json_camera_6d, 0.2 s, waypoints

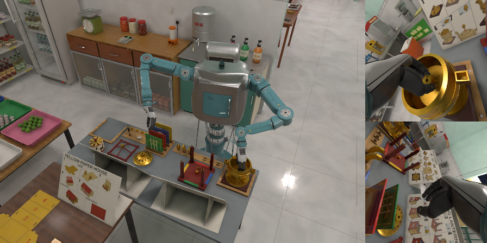R -221 37 1757, -22 91 34, 49 40 -77, 28, tips 15 25 124, 20 68 125, 4 68 125. L 354 283 1644, 1 77 64, -12 -64 76, 23, tips 16 -28 124, 21 -66 125, 4 -67 125. Base. Camera 1404, -1 -77 -64
{"right": {"position": [-0.221, 0.037, 1.757], "rotation": [0.841, 0.004, 0.542, 0.494, 0.404, -0.770], "gripper": 0.028, "thumb": [0.015, 0.025, 0.124], "index": [0.020, 0.068, 0.125], "middle": [0.004, 0.068, 0.125]}, "left": {"position": [0.354, 0.283, 1.644], "rotation": [-0.993, 0.083, -0.089, -0.121, -0.636, 0.762], "gripper": 0.023, "thumb": [0.016, -0.028, 0.124], "index": [0.021, -0.066, 0.125], "middle": [0.004, -0.067, 0.125]}, "base": [0.000, 0.000, 0.000]}

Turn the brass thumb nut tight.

{"right": {"position": [-0.221, 0.037, 1.757], "rotation": [0.840, 0.004, 0.542, 0.494, 0.405, -0.769], "gripper": 0.028, "thumb": [0.015, 0.025, 0.124], "index": [0.021, 0.068, 0.125], "middle": [0.004, 0.068, 0.125]}, "left": {"position": [0.355, 0.282, 1.645], "rotation": [-0.917, -0.252, 0.309, 0.398, -0.590, 0.702], "gripper": 0.008, "thumb": [0.017, -0.047, 0.118], "index": [0.021, -0.052, 0.121], "middle": [0.004, -0.060, 0.123]}, "base": [0.000, 0.000, 0.000]}
